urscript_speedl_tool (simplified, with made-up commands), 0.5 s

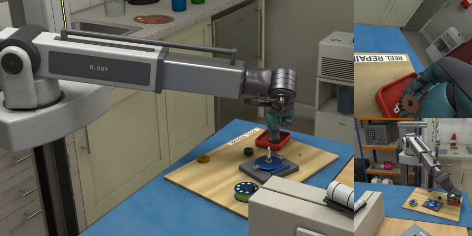R 230 724 1424, 0 100 -1, 11 0 99, 26, tips 15 25 122, 24 66 123, 6 66 123, -7 29 64, -17 31 56. Camera 751, -2 41 91, 100 6 0

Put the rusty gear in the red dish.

speedl(in_tool([0.000, 0.000, 0.000, 0.00, 0.00, 0.00]), a=5)
rq_move(161)
set_thumb([0.000, -0.015, 0.001])
set_index([0.001, 0.012, 0.000])
set_middle([0.000, 0.014, 0.000])
set_ring([0.001, 0.000, 0.000])
set_little([0.000, 0.000, 0.000])
